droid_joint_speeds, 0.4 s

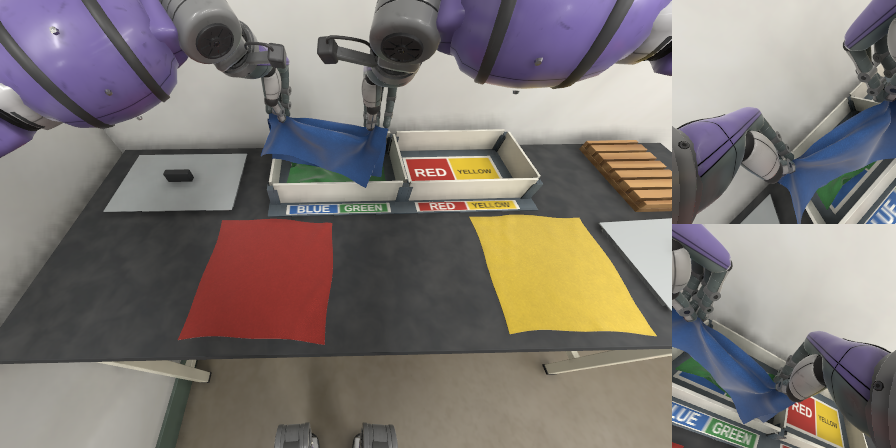R joints 130 31 -100 101 60 -75 80, 591 -64 198, 4 -1 -100, 100 -6 4, 0, tips 16 44 123, 22 52 126, 6 50 125, -13 47 122. L joints 111 40 -76 98 54 -68 47, 628 102 198, 12 -3 -99, -97 23 -12, 0, tips 17 -35 124, 21 -50 126, 4 -46 125, -13 -47 122. Torso joints 401. Base. Head 0 54. Camera 169 0 471, 58 0 -81, 0 -100 0

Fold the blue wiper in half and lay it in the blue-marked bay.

[-0.05, 0.12, 0.05, -0.22, 0.17, 0.32, -0.64, 1.00, 0.000, 0.000, 0.000, 0.000, 0.000, 0.000, 0.000, 0.000, 0.000, 0.000, 0.000, 0.000, 0.02, -0.13, -0.04, 0.06, -0.23, -0.26, 0.44, 1.00, 0.000, 0.000, 0.000, 0.000, 0.000, 0.000, 0.000, 0.000, 0.000, 0.000, 0.000, 0.000, 0.000, 0.000, 0.000, 0.000, 0.00, 0.00]
